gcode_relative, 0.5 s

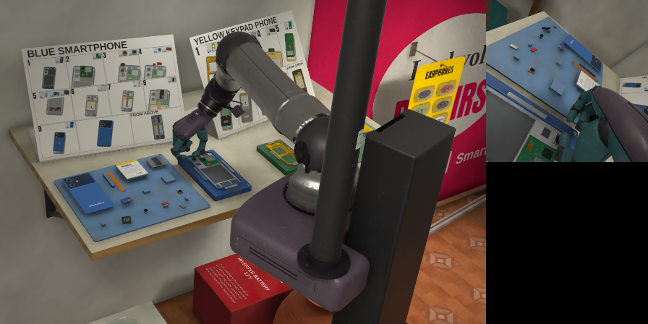R 610 -207 23, 0 3 -100, 28 96 3, 8, tips 17 30 108, 18 63 108, 7 43 74, -9 40 66, -21 39 59. Base. Camera -525 971 1042, 53 -66 -53, -75 -66 7

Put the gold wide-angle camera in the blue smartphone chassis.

G91 G1 X-3.2 Y4.1 Z7.2 A0.0 B0.0 C0.5 S7.3
M100 (thumb) 0.1 0.4 -1.9
